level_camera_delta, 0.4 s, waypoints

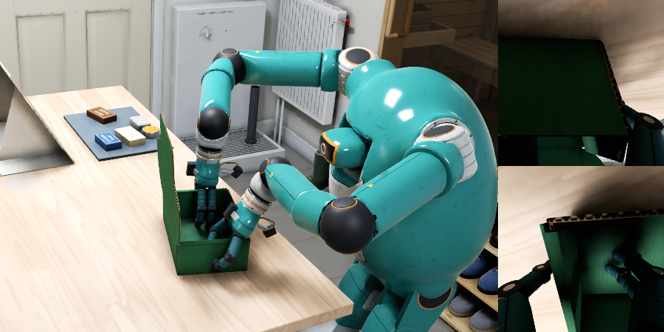R -50 879 1504, -9 100 2, 21 4 -98, 75, tips 0 -44 144, 12 53 145, -12 43 145. L -12 877 1304, -51 85 -14, 22 -3 -98, 19, tips 0 23 129, 12 -15 130, -12 -11 128. Base. Camera 900, 3 44 89, 100 -7 0

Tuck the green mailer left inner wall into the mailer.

R501513502505500501499t500500501i500497503m500500500 L499499499500500500481t500487494i500515495m500511497 B500500500
